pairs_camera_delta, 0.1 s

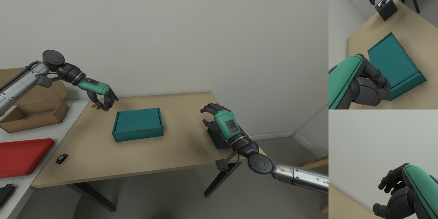R 172 29 465, -30 -13 95, -17 -97 -18, 30, tips 15 24 125, 21 69 126, 4 70 125, -13 70 121, -27 72 109. L -256 -6 483, 0 78 63, -99 10 -12, 0, tips 14 -39 124, 21 -48 125, 4 -50 125, -12 -51 122, -28 -90 109. Base. Head 0 29. Camera 453, 0 -77 -63

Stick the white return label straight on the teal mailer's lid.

R: position x=+0 y=+0 z=-1 grip=+1 thumb thumb_x=+0 thumb_y=-1 thumb_z=-1 index index_x=+0 index_y=+0 index_z=-1 middle middle_x=+0 middle_y=-1 middle_z=+0 ring ring_x=+0 ring_y=+1 ring_z=+0 little little_x=+0 little_y=+0 little_z=+0 | L: position x=-30 y=-2 z=+2 rotation rx=+0.0 ry=-2.2 rz=-1.3 thumb thumb_x=+1 thumb_y=-4 thumb_z=-1 index index_x=+0 index_y=+0 index_z=+0 middle middle_x=+1 middle_y=+1 middle_z=+0 ring ring_x=+0 ring_y=+0 ring_z=+0 little little_x=+0 little_y=+0 little_z=+0 | base forward=-13 left=-5 turn_left=-2.0
